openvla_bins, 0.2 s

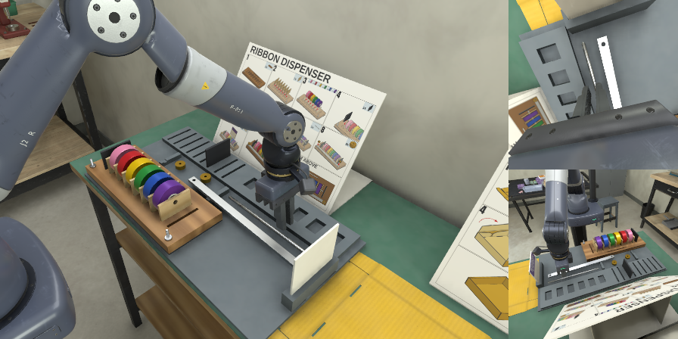R 64 107 804, 8 84 54, -70 43 -57, 12. Base. Camera 637, 1 -79 -61

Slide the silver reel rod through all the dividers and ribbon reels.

128 134 132 128 128 128 28 128 128 128
